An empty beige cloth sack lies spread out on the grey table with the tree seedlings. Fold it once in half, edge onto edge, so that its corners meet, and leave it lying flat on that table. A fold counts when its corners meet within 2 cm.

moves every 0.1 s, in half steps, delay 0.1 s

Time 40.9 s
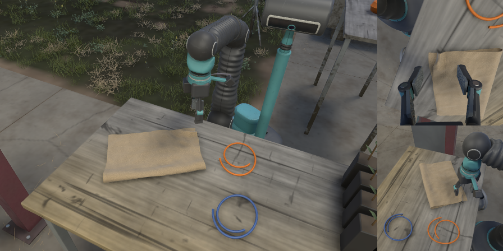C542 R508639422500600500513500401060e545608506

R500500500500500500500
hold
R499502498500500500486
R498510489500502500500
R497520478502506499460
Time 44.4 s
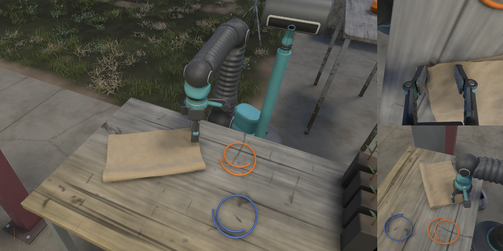C542 R506658420500600502503502400050e545608506

R502432511498492501500
R504434517497486499510
R504448517497486499500
R503466512497490499500
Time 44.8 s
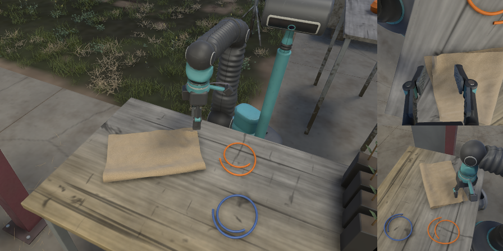C542 R507644422500600501509501400051e545608507

R502484506500494500500
hold
hold
R501500502
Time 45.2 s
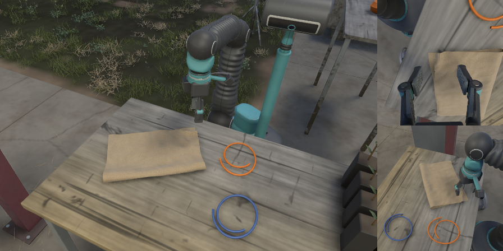C542 R507640423500600500514500401060e545608508

hold
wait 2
R498512501497500499492
R496524505496502501474
R495540511493504500500
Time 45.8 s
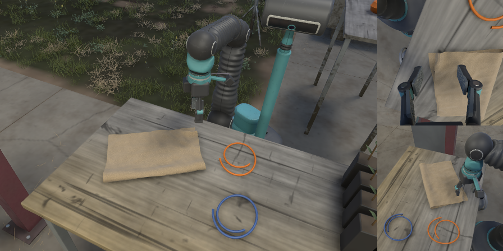C542 R507641423500600500514500401060e546608508

R494550513492504498460
R492556513492502498460
R492554513492502498469
R497546509493502500500
